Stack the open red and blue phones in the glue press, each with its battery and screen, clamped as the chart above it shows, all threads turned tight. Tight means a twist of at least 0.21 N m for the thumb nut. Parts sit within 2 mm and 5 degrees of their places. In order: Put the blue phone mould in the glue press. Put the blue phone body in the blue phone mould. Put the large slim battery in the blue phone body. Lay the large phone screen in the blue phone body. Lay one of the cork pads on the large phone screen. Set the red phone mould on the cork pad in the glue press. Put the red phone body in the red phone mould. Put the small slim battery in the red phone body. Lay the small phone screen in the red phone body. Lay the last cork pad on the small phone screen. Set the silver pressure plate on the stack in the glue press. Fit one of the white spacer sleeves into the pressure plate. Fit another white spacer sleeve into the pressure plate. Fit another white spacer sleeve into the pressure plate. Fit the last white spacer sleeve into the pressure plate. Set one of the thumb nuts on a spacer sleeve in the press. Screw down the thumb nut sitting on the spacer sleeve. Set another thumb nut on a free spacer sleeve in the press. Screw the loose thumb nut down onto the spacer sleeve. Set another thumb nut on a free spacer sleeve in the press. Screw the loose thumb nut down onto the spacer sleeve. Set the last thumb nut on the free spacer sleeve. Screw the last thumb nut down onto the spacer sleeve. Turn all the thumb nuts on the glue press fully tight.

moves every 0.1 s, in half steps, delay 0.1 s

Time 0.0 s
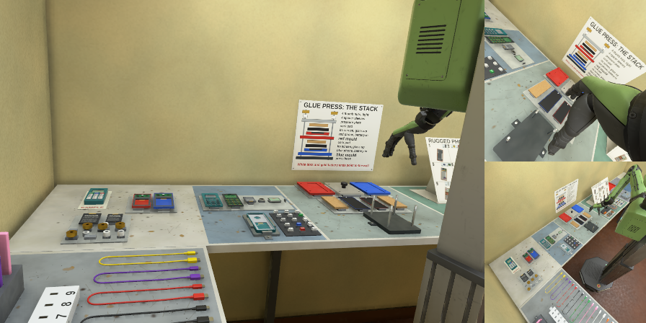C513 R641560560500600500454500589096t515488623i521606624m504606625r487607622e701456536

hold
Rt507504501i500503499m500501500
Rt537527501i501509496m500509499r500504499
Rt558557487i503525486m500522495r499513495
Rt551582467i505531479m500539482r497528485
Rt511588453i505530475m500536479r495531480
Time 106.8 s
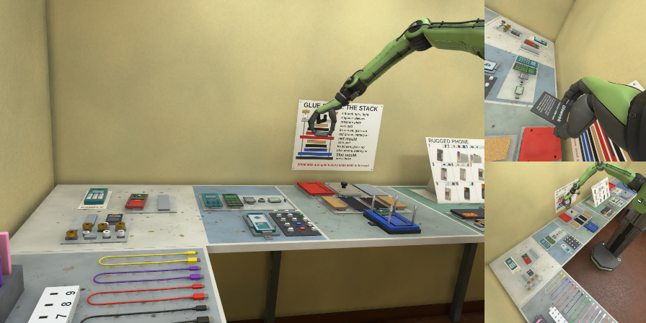C513 R586551624497600499403498523051t515514625i523579625m506579625r490543557e659454598

hold
hold
hold
hold
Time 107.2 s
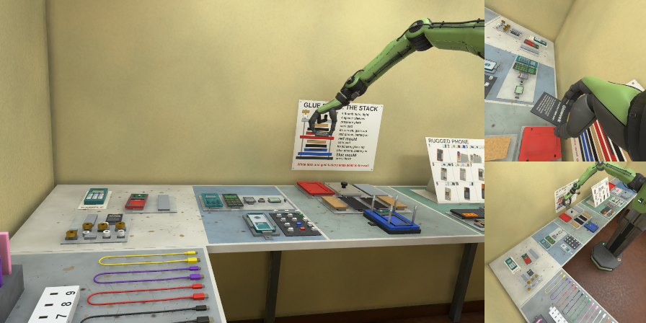C513 R586551624497600499403498523051t514514625i523579625m506579625r490543557e659454598

R500498500
R500492500e500492500
R500486500e500488500
R501490497
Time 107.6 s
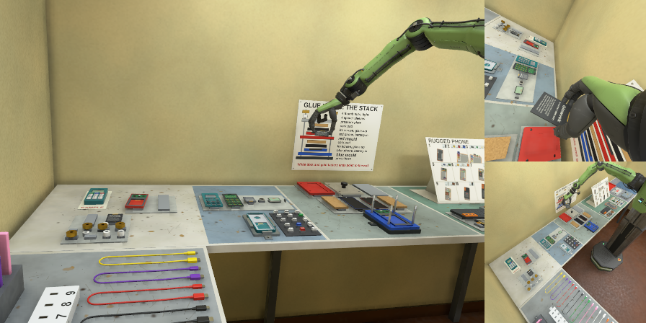C513 R586550625497600499403498523051t514514625i523579625m506579625r490543557e659452598

hold
hold
hold
R523518497502498499500
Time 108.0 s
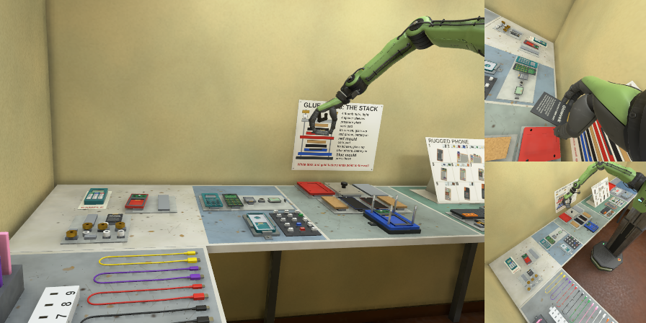C513 R586549624497600499403498523051t514514625i523579625m506579625r490543557e659452598

R547540492504494498500
R565556484504492498500
R572562479503490497500
R573566472505490496500
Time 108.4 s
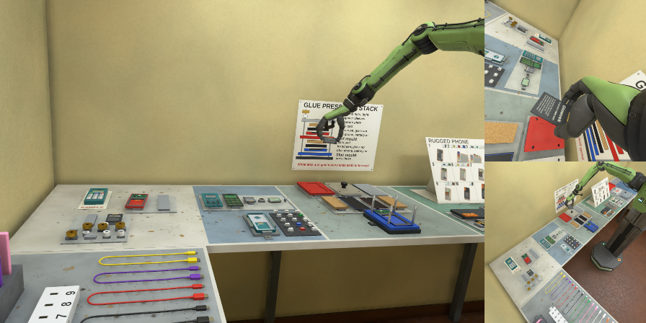C513 R599560621499600501402499518051t514514625i523579625m506579625r490543557e669458601

R572566466505490498500
R571562457505488498500
R570558451504488498500
R569556443504488498500
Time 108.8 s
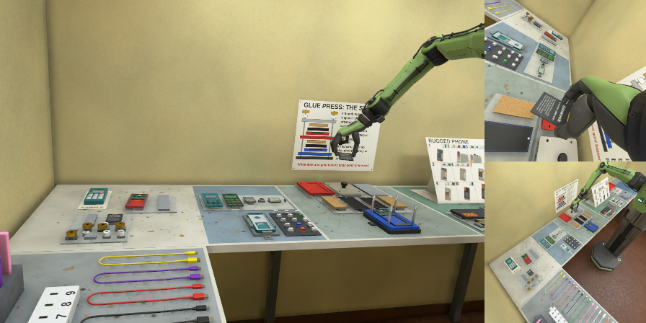C513 R614574613500600505400500510051t514514625i523579625m506579625r490543557e683468604

R566552436504488498500
R560548429505486498500
R558542424504486498500
R553536417504486498500
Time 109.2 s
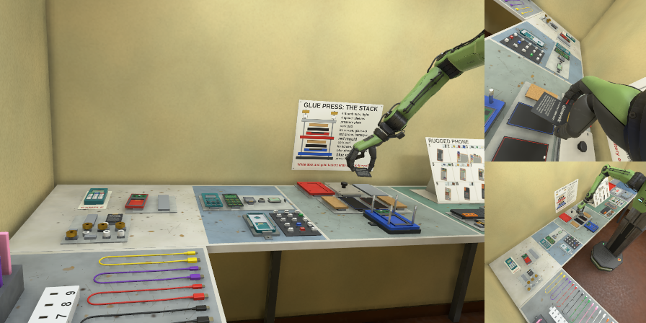C513 R627584599501600509400501500051t514514625i523579625m506579625r490543557e697479602

R550532412504486500500
R544524408505486502500
R539516406505484502500
R534508404505484502500
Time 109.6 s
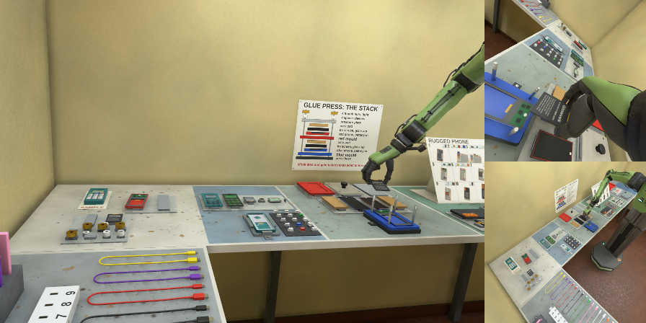C513 R637590579498599513401500490051t514514625i523579625m506579625r490543557e712492595

R526502407505486502500
R520494417505488502500
R515490430503488503500
R509490448503490503500
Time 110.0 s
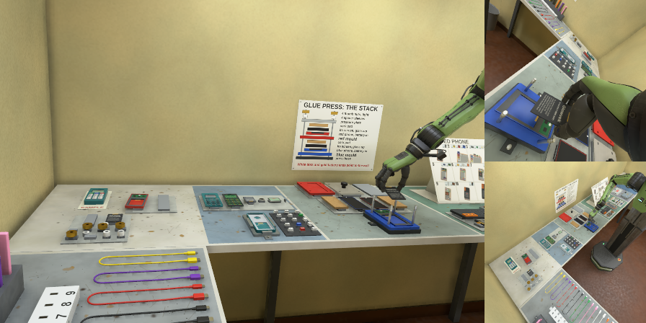C513 R641589562495598517402498480051t514514625i523579625m506579625r490543557e724502585

R505492463503494501500
R504494479
hold
hold
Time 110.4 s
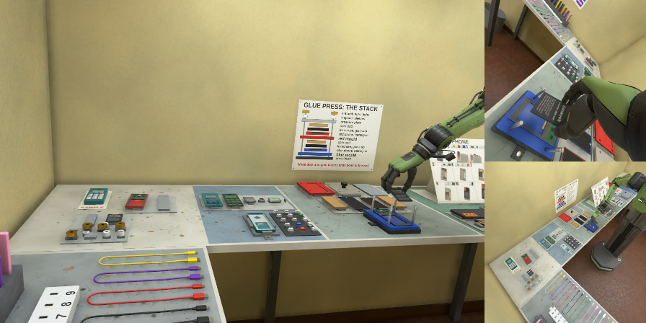C513 R642588557493598518403498478051t514514625i523579625m506579625r490543557e727506581

hold
hold
hold
Rt500508499i500496499m500498500
hold
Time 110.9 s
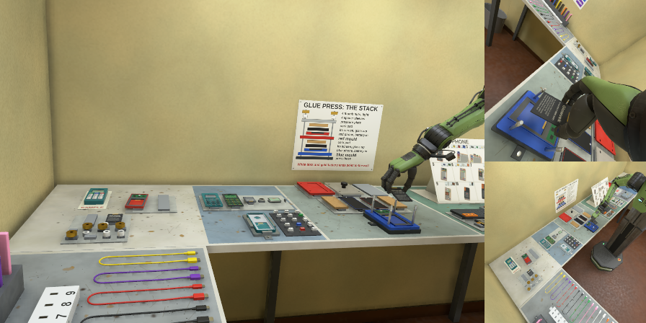C513 R642588557494598518403498478051t514514625i523579625m506579625r490543557e727505582

hold
R496490502497498499500
R495482502
R495478502495500498500
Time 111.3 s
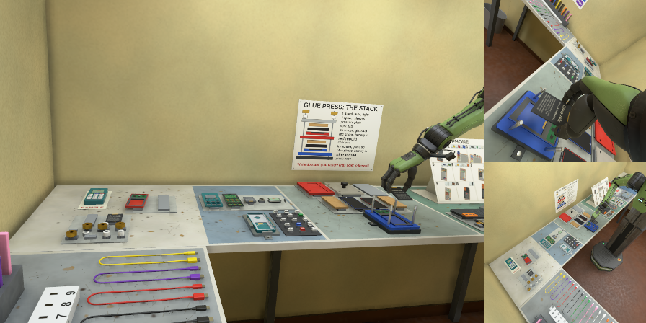C513 R641586557493598517403497477051t514514625i524579625m506579625r490543557e725503585

R496476502494500496500
R497478499494500496500
R498486496497500497500
R498492496
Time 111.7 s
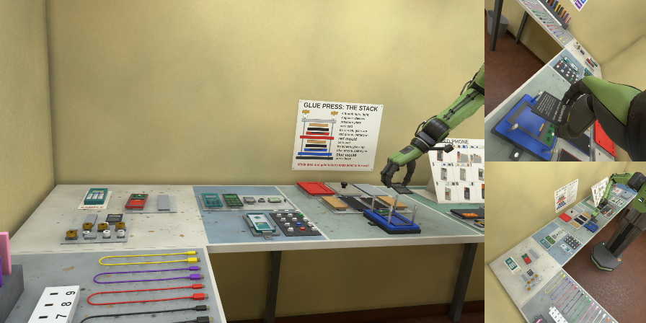C513 R641582557496599513403499477051t514514625i524579625m506579625r490543557e719496591

hold
hold
hold
R500504500
R500514500e498514501
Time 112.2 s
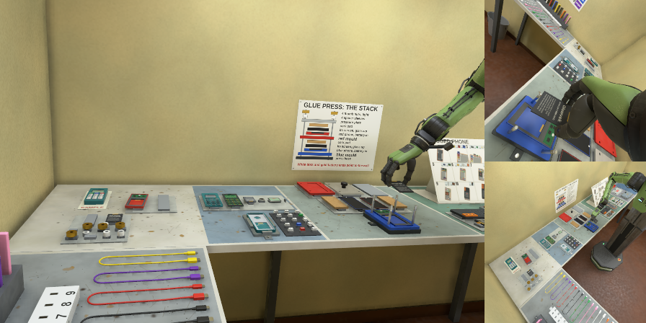C513 R641582557496599513403499477051t514514625i524579625m506579625r490543557e719496591

R500530500e495528504
R499544498e502544499
R497554499e511558491
R497556499e510558489
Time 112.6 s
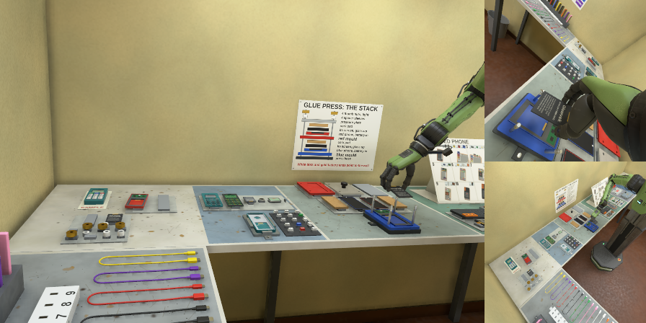C513 R641589557496599513403499477051t514514625i524579625m506579625r490543557e720505590

R499550498e505550496
R499548498e502546499
R497546499e500544500
R497546499e500544500
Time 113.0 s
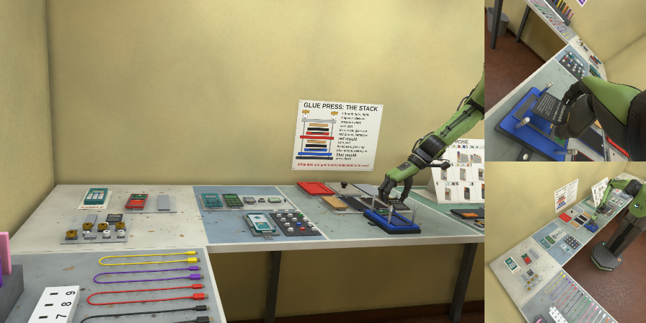C513 R641600557495599513403498477051t514514625i524579625m506579625r490543557e721515590

R499540498e492536508
R499528498e484522514
hold
hold
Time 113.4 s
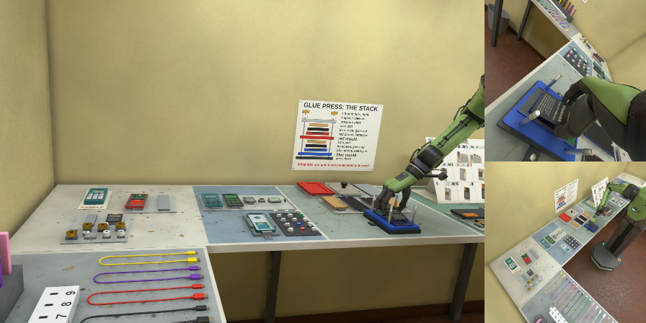C513 R640607557496599513403499477051t514514625i524579625m506579625r490543557e718521592

Rt502508499i500496500m500496500
hold
hold
hold
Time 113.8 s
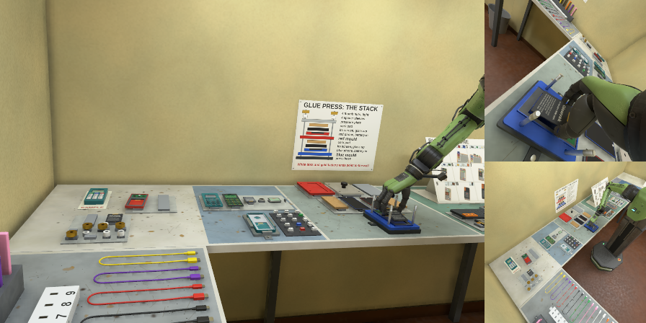C513 R641607557496599513403499477051t515514624i524579625m506579626r490543557e719521592

hold
hold
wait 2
R500500500498500501500t499507499
R501502502496498502500
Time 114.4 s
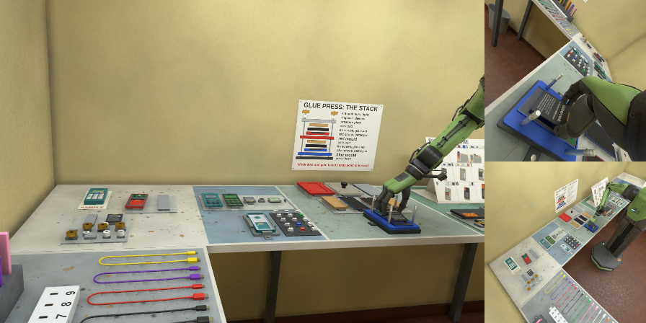C513 R641607557496599512403499477051t515514624i524579625m506579626r490543557e718521592

R501502502496498500500e494490505
R501502502496498500500
hold
hold
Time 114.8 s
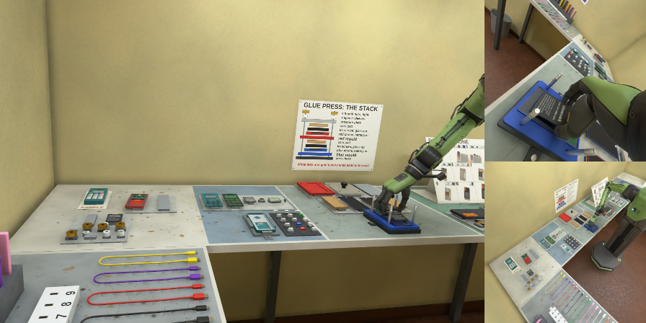C513 R641608557496599509403498476051t514514624i524579625m506579626r490543557e717519593

R500500500
hold
Rt501508500
R500506500e500508500
R500516500e500516500
